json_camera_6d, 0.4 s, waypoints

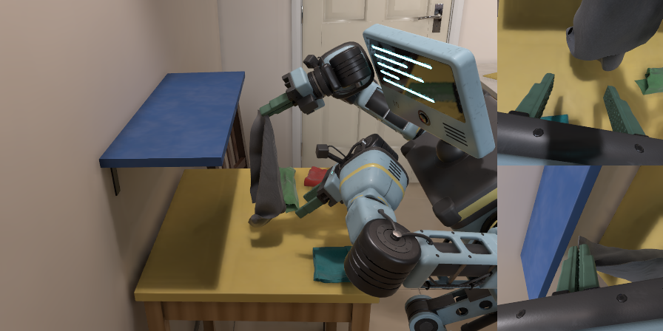R 41 -123 1105, -85 42 33, 48 35 80, 2. L 134 91 1139, -65 54 53, 34 -42 84, 65. Base. Camera 715, -5 -90 -44
{"right": {"position": [0.041, -0.123, 1.105], "rotation": [-0.220, -0.840, 0.495, 0.485, 0.346, 0.803], "gripper": 0.002}, "left": {"position": [0.134, 0.091, 1.139], "rotation": [-0.679, -0.728, -0.092, 0.340, -0.423, 0.840], "gripper": 0.065}, "base": [0.000, 0.000, 0.000]}

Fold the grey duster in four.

{"right": {"position": [0.039, -0.124, 1.104], "rotation": [-0.324, -0.918, 0.230, 0.441, 0.069, 0.895], "gripper": 0.003}, "left": {"position": [0.134, 0.096, 1.136], "rotation": [-0.674, -0.735, -0.077, 0.363, -0.419, 0.832], "gripper": 0.065}, "base": [0.000, 0.000, 0.000]}
